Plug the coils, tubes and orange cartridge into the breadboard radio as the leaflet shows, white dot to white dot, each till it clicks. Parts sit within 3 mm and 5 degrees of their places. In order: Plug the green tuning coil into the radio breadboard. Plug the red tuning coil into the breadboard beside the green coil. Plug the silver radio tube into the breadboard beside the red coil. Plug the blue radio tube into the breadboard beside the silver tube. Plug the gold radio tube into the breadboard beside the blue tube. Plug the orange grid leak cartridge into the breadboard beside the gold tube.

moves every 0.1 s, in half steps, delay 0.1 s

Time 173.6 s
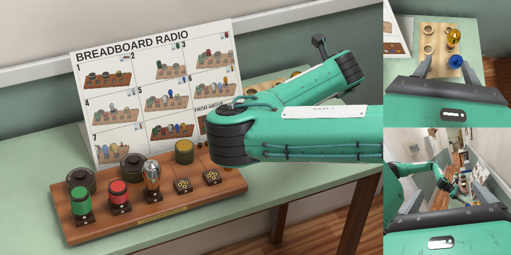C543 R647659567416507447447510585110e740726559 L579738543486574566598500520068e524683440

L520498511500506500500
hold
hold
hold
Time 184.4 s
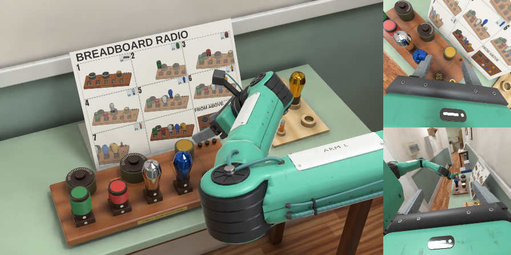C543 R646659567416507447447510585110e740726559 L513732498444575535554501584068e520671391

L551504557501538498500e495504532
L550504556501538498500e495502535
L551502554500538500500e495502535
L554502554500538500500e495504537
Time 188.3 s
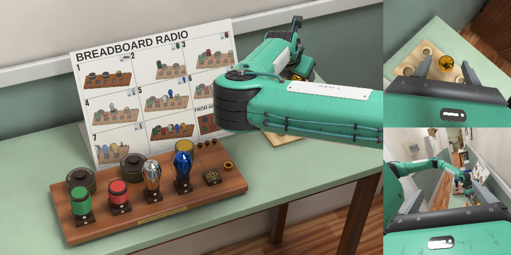C543 R647659567416507447448510585110e740726559 L577746566537577552582500443068e526676453

L504524501
L503516500
hold
hold
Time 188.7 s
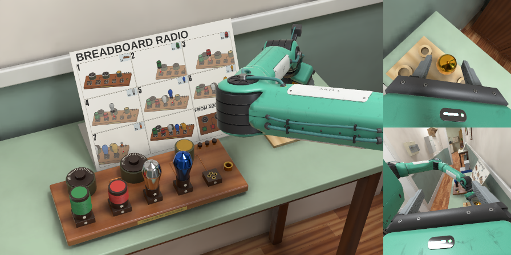C543 R647659567416507447447510585110e740726559 L577752567537577552582500443068e528679455

L501498498500500500463
hold
hold
hold
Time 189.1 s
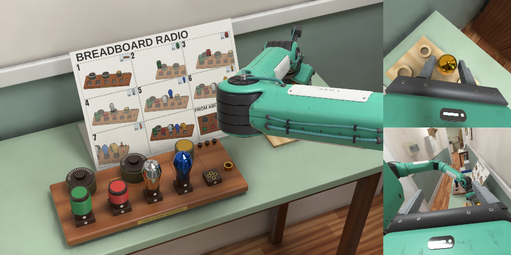C543 R647659567416507447448510585110e740726559 L577752567537577552582500443044e528679455

hold
hold
L500484497
L499468494
L492460488500492500500
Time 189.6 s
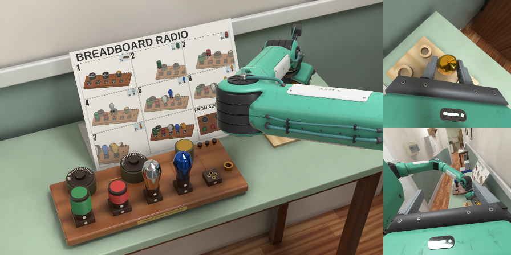C543 R647659567416507447448510585110e740726559 L577750567537577552582500443043e528679455

L482462480500480500500
L473472470500472500500
L468484464500466500500e482474465
L466490459500462500500e483484461
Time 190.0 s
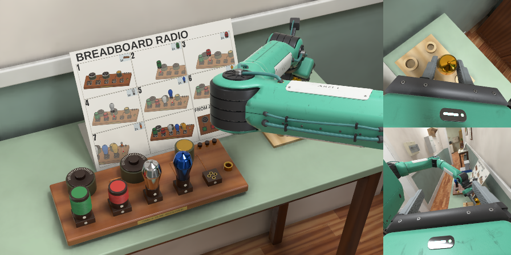C543 R647659567416506447447510585110e740726559 L573744563529577557590499456043e525673450

L466492459500462500500e486500457
L463494460500462500500e488512457
L463494460500462500500e492516460
L464494458500460500500e493518461
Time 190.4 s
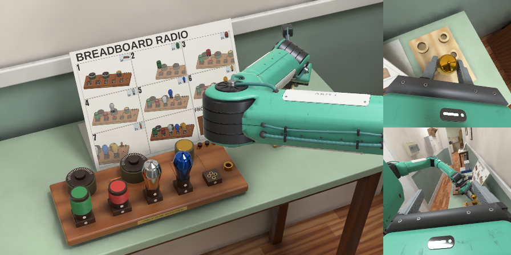C543 R647659567416507447447510585110e740726559 L565743555512577562598500482043e521672441

L466494459500460500500e495520462
L466494459502462501500e497518466
L464494458502462501500
L464494458500462500500
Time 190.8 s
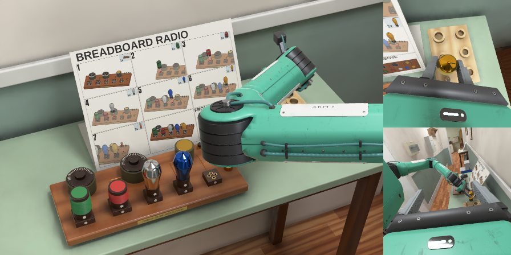C543 R647659567416507447447510585110e740725559 L558742546494577563600500510043e520676432

L463494457500462500500
L466494457500462500500
L467494455500460500500e498506480
L466494457500462500500e500504487
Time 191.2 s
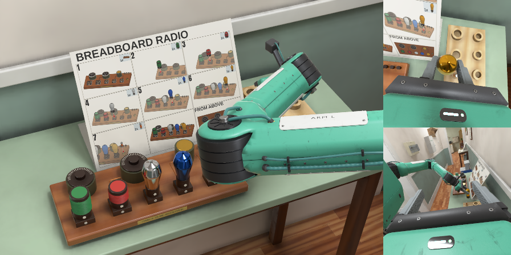C543 R647659567416507447447510585110e740725559 L550741538477577559593500537043e520679426

L464494455500462500500e500502487
L465494454500462500500
L465494454499462502500
L465494454499462502500
